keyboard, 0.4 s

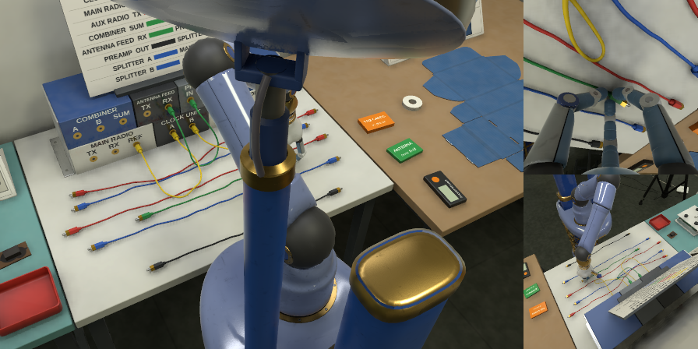R 89 1005 1002, 12 99 7, 87 -14 48, 9, tips 0 -14 146, 11 6 145, -11 5 145. Base. Camera 1024, 1 73 68, 100 -2 0

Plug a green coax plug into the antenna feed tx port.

> a1 r2 i2 l3 x9 thumb 0 4 -2 index -4 -3 -3 middle 4 -2 -3
